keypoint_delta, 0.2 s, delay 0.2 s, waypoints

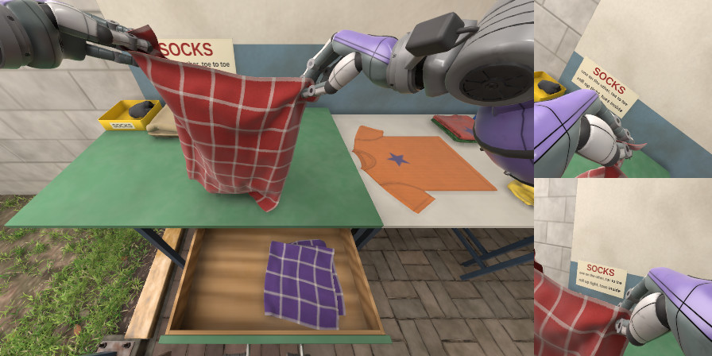R 71 134 325, -57 77 30, -14 -45 88, 0, tips 16 48 121, 23 56 125, 4 54 125, -13 49 122. L -203 69 354, 78 36 51, 54 0 -84, 0, tips 15 -43 124, 22 -52 126, 4 -47 126, -13 -47 122. Base. Head 0 48. Camera 1285, 0 74 67, 100 0 0

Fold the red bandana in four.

R494476499512506503510505502t502518491i497485493m501494497r500501500 L496507499500501498501501498t506463478i496526486m502512492r501499500 B500500500 E500499
